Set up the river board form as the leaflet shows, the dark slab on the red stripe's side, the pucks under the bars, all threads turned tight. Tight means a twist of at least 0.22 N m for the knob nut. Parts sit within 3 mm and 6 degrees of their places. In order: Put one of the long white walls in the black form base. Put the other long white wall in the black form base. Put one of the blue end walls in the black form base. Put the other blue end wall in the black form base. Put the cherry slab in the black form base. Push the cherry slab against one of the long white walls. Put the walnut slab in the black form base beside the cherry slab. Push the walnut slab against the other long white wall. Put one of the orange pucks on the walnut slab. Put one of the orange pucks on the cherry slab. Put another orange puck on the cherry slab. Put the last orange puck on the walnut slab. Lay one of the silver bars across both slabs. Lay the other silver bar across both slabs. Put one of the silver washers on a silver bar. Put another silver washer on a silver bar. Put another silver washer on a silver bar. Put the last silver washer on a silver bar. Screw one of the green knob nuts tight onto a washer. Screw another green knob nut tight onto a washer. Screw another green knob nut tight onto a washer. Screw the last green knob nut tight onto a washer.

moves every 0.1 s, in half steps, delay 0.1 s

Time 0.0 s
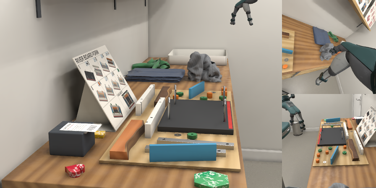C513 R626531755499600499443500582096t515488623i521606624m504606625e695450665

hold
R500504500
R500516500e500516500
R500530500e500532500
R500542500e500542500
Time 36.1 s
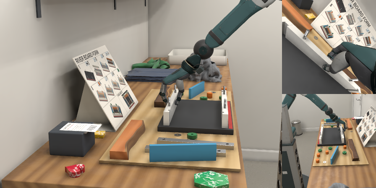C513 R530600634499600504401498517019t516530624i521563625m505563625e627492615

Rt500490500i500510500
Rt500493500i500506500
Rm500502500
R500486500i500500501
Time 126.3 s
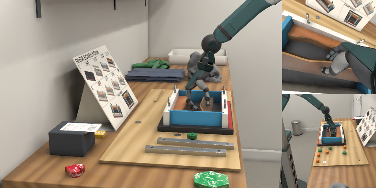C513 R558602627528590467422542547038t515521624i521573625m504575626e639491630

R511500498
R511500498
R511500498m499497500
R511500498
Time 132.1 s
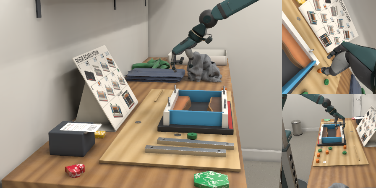C513 R543575678504597524400503502025t516520624i516575625m506544574e647487641

R487566574528484504500
R495586541516490502500
R499588519
R500576504
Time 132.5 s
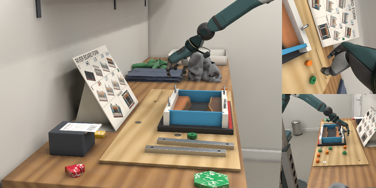C513 R540586695496590544401501489025t515519624i516575625m506544574e640493647

R500562500
R501544498
R501522498
hold
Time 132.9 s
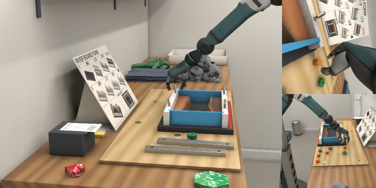C513 R539600695496589544401501489025t515519624i516575625m506544574e634497650

hold
hold
R502518501502500501500
R502536501
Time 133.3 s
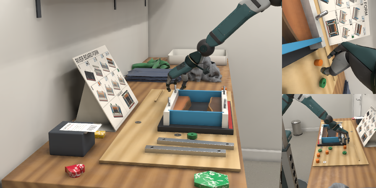C513 R539601695495589545401500489025t515519624i516575625m506544574e634498650

R499540502502500501500
R500530500
R500516500
hold
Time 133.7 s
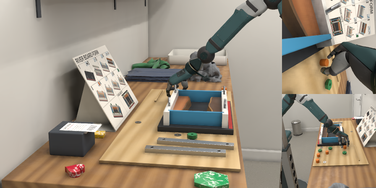C513 R540608696495589545401500488025t515519624i516575625m506544574e631501651

hold
hold
Rt500504500i500495500
hold
Rt500504500
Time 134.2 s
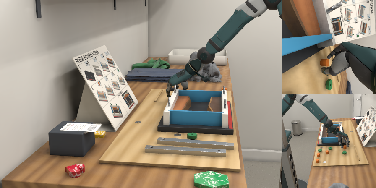C513 R540609696495589545401500488023t516521624i516573625m506544574e630501652

Rt499504500i499495500
Rt499504500
Rt500504500i500495500
Rt500505500i500495500
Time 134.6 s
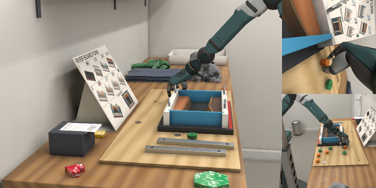C513 R540609696495589545401500488016t515525624i515568625m506544574e630501652

Rt500505500i500495500
Rt500500499i500497500
Rt501503499i501496499m500500499
Rt501508498i501492498m500500497
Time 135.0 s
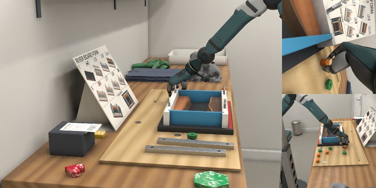C513 R540608696495589545401500488013t515527624i515565626m506544574e630501651

Rt501512498i502490497
R501488498m500500497
R501468498i501489497m500500497
R502442501m500500497
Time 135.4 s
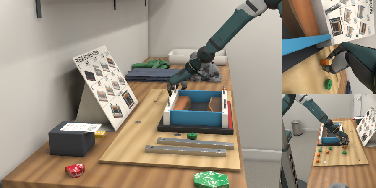C513 R540607695494589545401500488011t515528625i516564626m506544571e631501651

R502420501t501511497m500500497
R500406500500500500500
R499400497m500500497
R499408491500498500500
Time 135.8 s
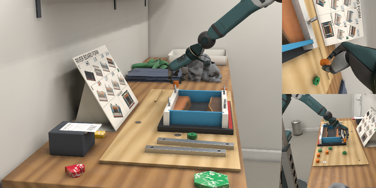C513 R540589695494589545401500488011t515529624i515564626m506544568e638494648

R497424480500496500500t500511497m500500497
R493444463500494500500
R489460444500490500500m500500497
R486476424500486500500
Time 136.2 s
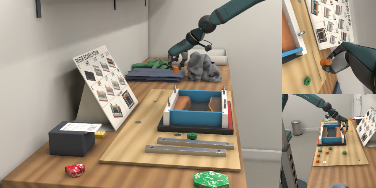C513 R539574689492589545401499484011t515529624i515564626m506544565e644489644

R484488406500482500500
R482496397500480500500
R481500392498480499500
R481502392498480499500
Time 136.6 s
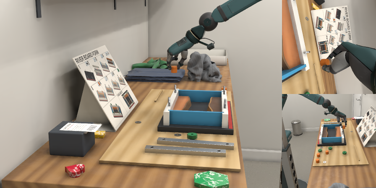C513 R535572670486589544404500471011t515529624i515564626m506544563e647487638

R482500390500480500500
R485500389500480500500
R489500389498480499500
R498500388498480499500
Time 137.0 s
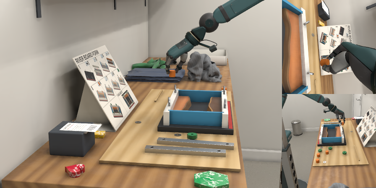C513 R531572647480589542410500457011t515529624i515564626m506544563e646487632

R506500389499480502500
R512500389499480502500
R517500389500480500500
R519500389498480499500
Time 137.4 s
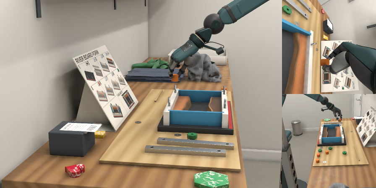C513 R533572624474589538417499444011t515529624i515564626m506544563e648486627

R520498392498480499500
R520500396500480500500
R518502402500482500500
R517504412498484499500
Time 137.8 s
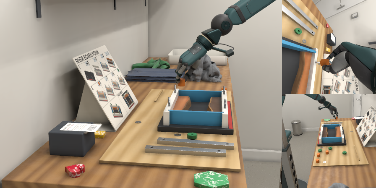C513 R537572602469589534426500433011t515529624i515564626m506544563e650485621

R514508424498486499500
R512516440500488500500
R509526459500492500500
R505524476
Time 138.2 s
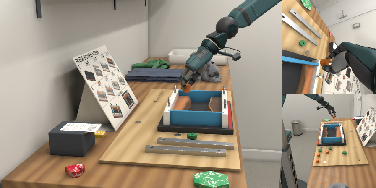C513 R539574588466589531433500426011t515529624i515564626m506544563e650486618

hold
hold
hold
hold
R501500498500500500500 B498500500
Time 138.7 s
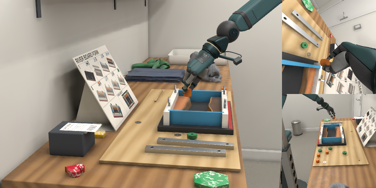C513 R540577586465589530434499425011t515529624i515564626m506544563e648486616

B492500500
B482500500
B472500500
R500498504 B463500500
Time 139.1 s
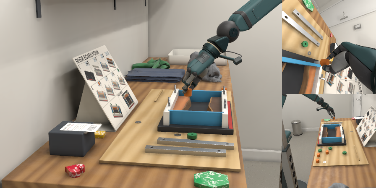C513 R540577589466589530434500425011t515529624i515564626m506544563e649486620

B455500501
B448500501
B442500501
B438500501
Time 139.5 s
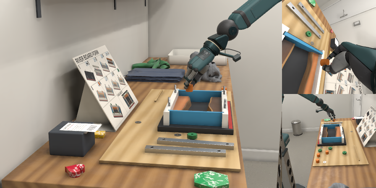C513 R544577607465589530434500425011t515529624i515564626m506544563e653486638

B434500501
B432500500
B430500500
B430500500
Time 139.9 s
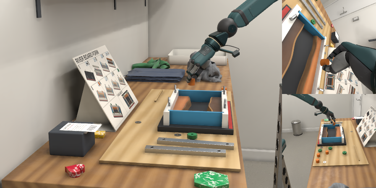C513 R550577635465589530434499425011t515529624i515564626m506544563e658486666

B433500501
B437500501
B441500501
B446500500
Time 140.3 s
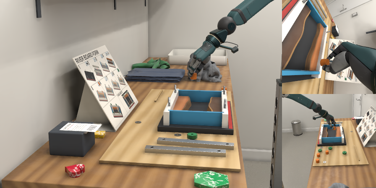C513 R556577663465589530434499425011t515529624i515564626m506544563e664486694

B453500500
B461500500
B469500500
B478500500
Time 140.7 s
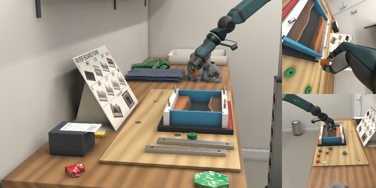C513 R560577684465589530434499425011t515529624i515564626m506544563e668486715

B488500500
hold
hold
hold
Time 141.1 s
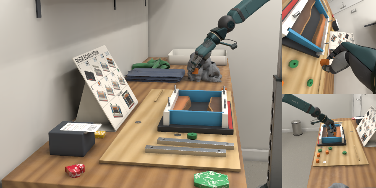C513 R561577690465589530434499425011t515529624i515564626m506544563e669486721

hold
hold
hold
R500502478500496500500
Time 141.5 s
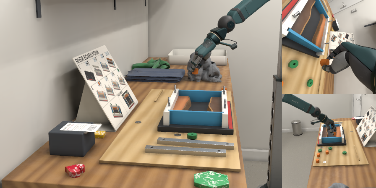C513 R561577689465589530434499425011t515529624i515564626m506544563e669486721

R497504456500492500500
R494506431500488500500
R493508412498486499500
R494510399498484499500
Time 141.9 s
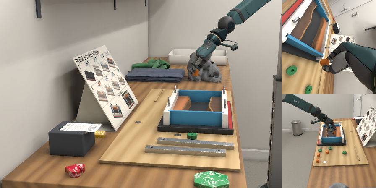C513 R560578681464589528438500422011t515529624i515564626m506544563e667488718

R494510393498484499500
R495510391498484499500
R497510392498484499500
R504510390497484501500
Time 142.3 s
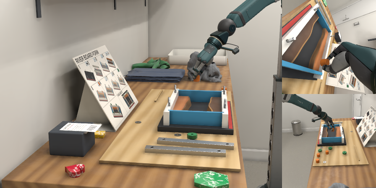C513 R558580659462589524447500415011t515529624i515564626m506544563e661493710

R510510390497484501500
R518510391497484501500
R524510393500484500500
R526510394500484500500
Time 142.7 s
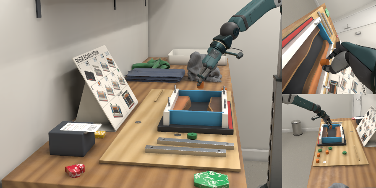C513 R559582636459589518457499410011t515529624i515564626m506544563e657500700

R526510394498486499500
R527508397498486499500
R526508403497486501500
R521510418497490501500
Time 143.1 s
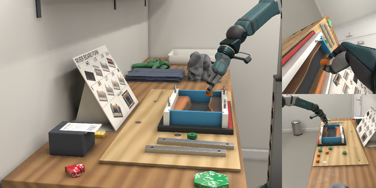C513 R564584614458590514467500405011t515529624i515564626m506544563e656507690

R516514435498492499500
R510524457
R507536477
R504542491499498502500
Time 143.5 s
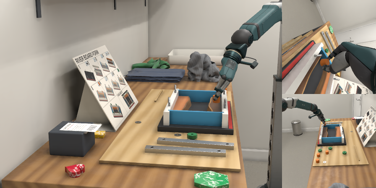C513 R567587599458590511473499404011t515529624i515564626m506544563e655515682

R503542499
R502534501
R500526500
R500514500
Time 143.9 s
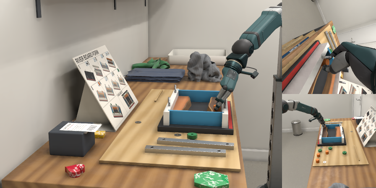C513 R568596598457590510474498403011t515529624i515564626m506544563e653518681

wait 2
Rt501508498i501491497m500501500
Rt500503499i500497499
Rt500499500i500501500m500499500
Rt500497500i500503500m500499500
Rt500495500i500505500
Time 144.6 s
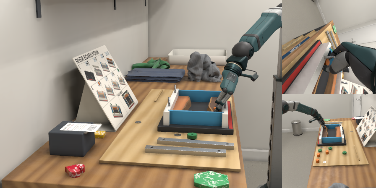C513 R568597598457590510474498403012t514528624i515565625m506545563e653518680

Rt501494500i500507500m500501504
R500500500t501497500i500505500m500500507
Ri500502500m500501507
R500496500m500500506
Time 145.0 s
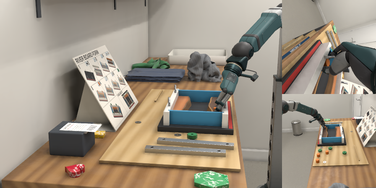C513 R568598598457590510474498403021t515522624i515572626m506544566e653518680

R500474500i500499500m500500502
R500448504m500500502
R500426522m500500502
R497416546501502503500
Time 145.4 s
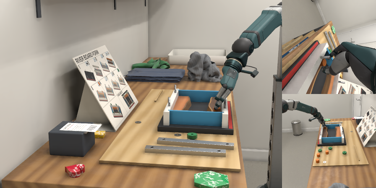C513 R568592599457590510474498403021t515522624i515571626m506544571e654516682

R495438580502504505500m500500502
R495468609502506507500
R493488624501508509500
R492496628503510510500
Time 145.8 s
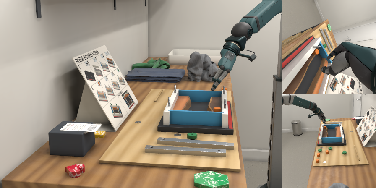C513 R567579615454588512471498404020t515522624i515571626m506544574e659503692

R491502629505510508500
R491502629505510508500
R496502629505510508500
R502502629505512508500
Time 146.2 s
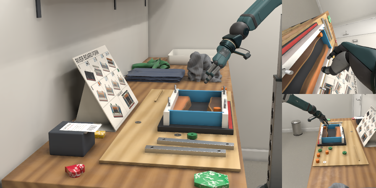C513 R566579642448584517465497406020t515522624i515571626m506544574e665493705

R513502629505510508500
R524502627507510509500
R533500626507510509500
R536502625507512509500
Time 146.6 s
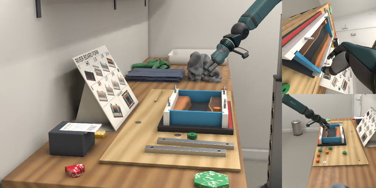C513 R569579668444579524458498409020t515522624i515571626m506544574e673486716

R538504626509512510500
R535508621509512510500
R530530606508512507500
R524556584507512505500
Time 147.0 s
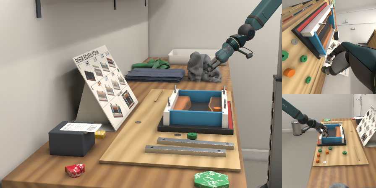C513 R577579694440573533451499413020t515522624i515571626m506544574e683481725

R512572552
R503574527
R499566513502502501500
R500552504
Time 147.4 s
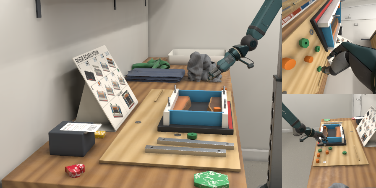C513 R581593706441571538446500416020t515522624i515571626m506544574e677483725

R500528500
R500510500
hold
hold
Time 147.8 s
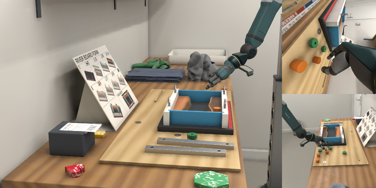C513 R581600706441571538446500416020t515522624i515571626m506544574e670485723

hold
hold
hold
R499498497
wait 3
Rt500497500i500503500
hold
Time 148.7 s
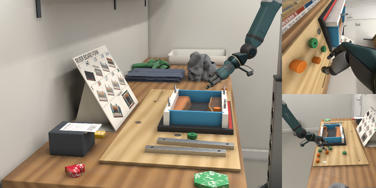C513 R581600706440571538446500416020t515522624i515571626m506544574e671485723

Rt500497500i500503500
hold
R502512501
R502532501
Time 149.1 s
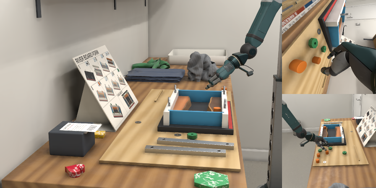C513 R581600706440571538446500416025t515519624i515575626m506544574e671485723

R499542502
R498538499
R500524500
hold
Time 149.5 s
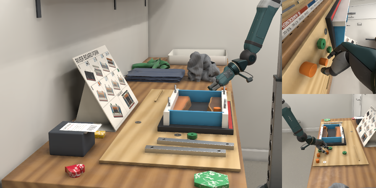C513 R581608706441571538446500416025t515519624i515575626m506544574e664489722

hold
hold
Rt500506500i500494500
hold
Ri500494500
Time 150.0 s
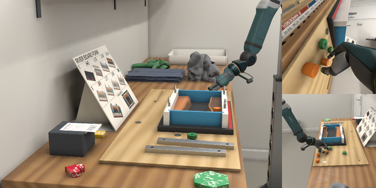C513 R581609706441571538446500416021t515522624i515572626m506544574e663489721

Rt500504500i500494500
R500502500t500504500i500494500
Rt500504500i500494500
Rt500504500i500494500
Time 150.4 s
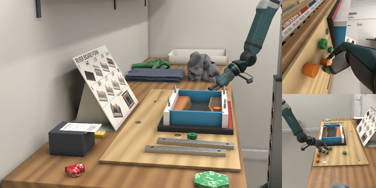C513 R581609706441571538446500416013t515527624i515565626m506544574e663490721

Rt500502500i500496499
Rt500506498i501492497m500500498
R500500500t501511497i502489496m500500497
R500488500
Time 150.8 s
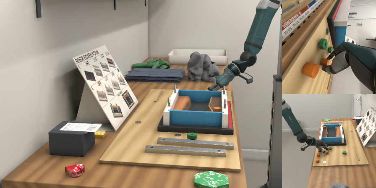C513 R581609706441571538446500416012t515527625i515563625m506544573e663490721

R500466500t501512497m500500497
R500442500m500500497
R500420500m500500497
R498412495
